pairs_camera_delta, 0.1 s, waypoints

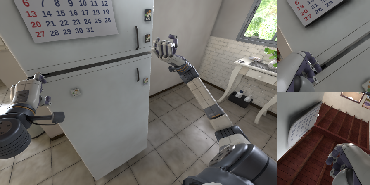R 101 -230 457, -22 -91 -36, -87 35 -35, 30, tips 16 15 107, 16 78 107, 6 44 74, -10 40 66, -21 39 60. L -357 -10 448, -25 -5 97, 16 98 10, 30, tips 16 -16 107, 16 -78 108, 6 -44 74, -9 -40 66, -22 -39 60. Base. Camera 485, 0 -79 -61

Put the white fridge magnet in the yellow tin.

R: position x=+1 y=-13 z=+23 rotation rx=-15.5 ry=-8.5 rz=+0.4 grip=+1 thumb thumb_x=+0 thumb_y=+0 thumb_z=+0 middle middle_x=+0 middle_y=+0 middle_z=+1 ring ring_x=+0 ring_y=+0 ring_z=+0 little little_x=+0 little_y=+0 little_z=+0 | L: position x=+3 y=+4 z=+16 rotation rx=+5.0 ry=-2.4 rz=+0.7 grip=-1 thumb thumb_x=+0 thumb_y=+0 thumb_z=+0 index index_x=+0 index_y=+0 index_z=+0 middle middle_x=+0 middle_y=+0 middle_z=+0 ring ring_x=+0 ring_y=+0 ring_z=+0 little little_x=+1 little_y=+0 little_z=+0
